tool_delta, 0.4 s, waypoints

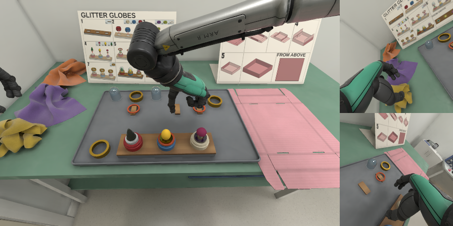R 48 300 305, -1 100 1, 94 1 33, 67, tips 15 6 124, 24 88 126, 6 87 125, -9 40 66, -21 39 59. L -401 235 259, 0 100 0, 17 0 -98, 39, tips 15 -19 124, 24 -74 125, 6 -74 126, -10 -41 65, -21 -39 59. Base. Head 0 35. Camera 416, 0 74 68, 100 0 0

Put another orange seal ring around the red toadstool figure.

R555585545499499561501t500500500i499500500m500500500r500500500l500500500 L500500500500500500499t500500500i500501500r500500500l500500499 B500500500 E499500
